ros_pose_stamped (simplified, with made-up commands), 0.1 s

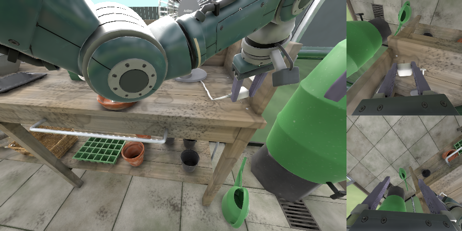R 349 5 191, 0 0 -100, 0 100 0, 80. L 505 185 69, 44 14 -89, -78 54 -31, 39. Camera 153 67 242, 48 61 -63, 79 -62 0
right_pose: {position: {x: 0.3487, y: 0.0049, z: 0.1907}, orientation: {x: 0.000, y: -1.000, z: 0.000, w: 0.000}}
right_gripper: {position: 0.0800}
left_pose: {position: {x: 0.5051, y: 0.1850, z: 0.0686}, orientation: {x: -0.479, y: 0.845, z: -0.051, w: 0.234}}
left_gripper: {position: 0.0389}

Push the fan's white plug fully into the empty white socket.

right_pose: {position: {x: 0.3486, y: 0.0052, z: 0.1906}, orientation: {x: 0.000, y: -1.000, z: 0.000, w: 0.000}}
left_pose: {position: {x: 0.5173, y: 0.2023, z: 0.0842}, orientation: {x: -0.474, y: 0.812, z: -0.188, w: 0.285}}
left_gripper: {position: 0.0292}
